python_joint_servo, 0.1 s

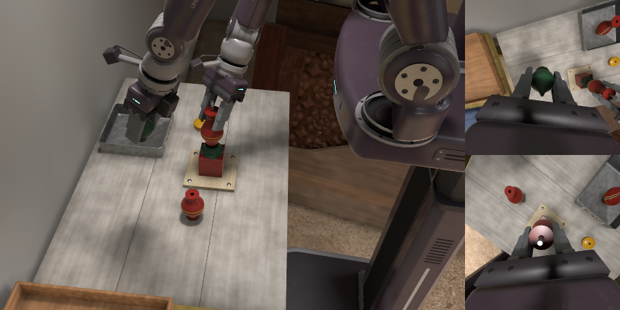R joints -19 12 84 67 102 12 48, 405 -27 177, 25 29 -92, 77 -64 1, 40. L joints -4 23 36 93 1 10 162, 506 157 288, 32 -3 -95, -34 -94 -9, 40. Torso joints 842. Base. Camera 240 806 889, 9 -71 -70, -99 -17 4
right.servo_j([-0.325, 0.206, 1.460, 1.169, 1.779, 0.203, 0.838])
right.gripper.move(0.040)
left.servo_j([-0.071, 0.401, 0.630, 1.620, 0.020, 0.167, 2.829])
left.gripper.move(0.040)
torso.move(0.842)
base.move(0.000, 0.000, 0.000)

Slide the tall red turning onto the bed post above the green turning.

right.servo_j([-0.330, 0.202, 1.506, 1.121, 1.800, 0.191, 0.819])
right.gripper.move(0.000)
left.gripper.move(0.030)
